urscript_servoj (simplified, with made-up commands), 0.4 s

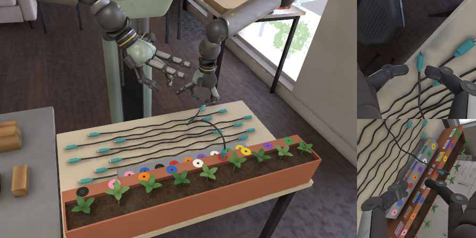R joints 98 48 -97 129 -50 -12 121, 499 -37 249, 35 52 -78, 57 55 62, 27, tips 0 -23 145, 23 103 129, 0 21 147, -23 100 132. L joints 85 43 -114 127 -71 -19 28, 353 190 36, -1 1 -100, 81 59 0, 24, tips 0 22 129, 23 -101 131, 0 -20 130, -23 -102 129. Torso joints 746. Base. Camera 1162 -278 711, -70 32 -64, 36 93 7
right: servoj([1.7168, 0.8401, -1.6977, 2.2456, -0.8709, -0.2065, 2.1126])
right: rq_move(201)
right: set_thumb([0.000, -0.023, 0.145])
right: set_index([0.023, 0.103, 0.129])
right: set_middle([0.000, 0.021, 0.147])
right: set_ring([-0.023, 0.100, 0.132])
left: servoj([1.4846, 0.7495, -1.9877, 2.2230, -1.2321, -0.3287, 0.4879])
left: rq_move(207)
left: set_thumb([0.000, 0.022, 0.129])
left: set_index([0.023, -0.101, 0.131])
left: set_middle([0.000, -0.020, 0.130])
left: set_ring([-0.023, -0.102, 0.129])
set_torso([0.746])
set_base([0.000, 0.000, 0.0000])

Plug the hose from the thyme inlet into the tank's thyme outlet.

right: rq_move(200)
right: set_thumb([0.000, -0.023, 0.144])
right: set_index([0.023, 0.103, 0.130])
right: set_middle([0.000, 0.022, 0.146])
right: set_ring([-0.023, 0.103, 0.128])
left: servoj([1.4505, 0.7550, -2.0002, 2.1818, -1.2006, -0.3555, 0.4370])
left: set_index([0.023, -0.103, 0.129])
left: set_middle([0.000, -0.020, 0.131])
left: set_ring([-0.023, -0.103, 0.130])
set_base([0.000, 0.000, -0.0003])
